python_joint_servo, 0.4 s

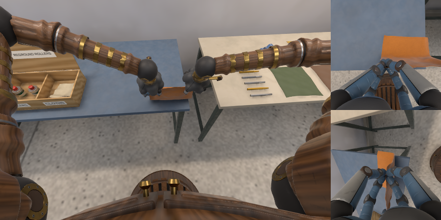R joints 51 93 -111 129 52 -70 -46, 632 -188 158, 43 -1 -90, -63 71 -30, 3, tips 0 -11 176, 12 2 176, 1 11 175, -10 -2 175. L joints 27 100 -115 122 -123 68 60, 633 34 157, 43 -1 -90, 63 -71 31, 4, tips 0 8 181, 8 -2 183, -4 -15 178, -14 -1 177. Torso joints 366. Base. Camera 106 -6 795, 51 -3 -86, -7 -100 0
right.servo_j([0.883, 1.616, -1.933, 2.249, 0.900, -1.221, -0.801])
right.gripper.move(0.003)
right.move_thumb(0.000, -0.011, 0.176)
right.move_index(0.012, 0.002, 0.176)
right.move_middle(0.001, 0.011, 0.175)
right.move_ring(-0.010, -0.002, 0.175)
left.servo_j([0.467, 1.738, -2.008, 2.131, -2.147, 1.188, 1.056])
left.gripper.move(0.004)
left.move_thumb(0.000, 0.008, 0.181)
left.move_index(0.008, -0.002, 0.183)
left.move_middle(-0.004, -0.015, 0.178)
left.move_ring(-0.014, -0.001, 0.177)
torso.move(0.366)
base.move(0.000, 0.000, 0.000)

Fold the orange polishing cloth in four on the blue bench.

right.servo_j([0.906, 1.597, -1.969, 2.335, 0.854, -1.256, -0.739])
right.gripper.move(0.000)
right.move_thumb(0.000, 0.002, 0.168)
right.move_index(-0.008, 0.000, 0.163)
right.move_middle(0.000, -0.007, 0.163)
right.move_ring(0.009, 0.000, 0.163)
left.servo_j([0.459, 1.723, -2.030, 2.213, -2.185, 1.228, 1.142])
left.gripper.move(0.000)
left.move_thumb(0.000, -0.014, 0.166)
left.move_index(-0.028, 0.000, 0.160)
left.move_middle(0.000, 0.011, 0.161)
left.move_ring(0.011, 0.000, 0.161)
torso.move(0.363)
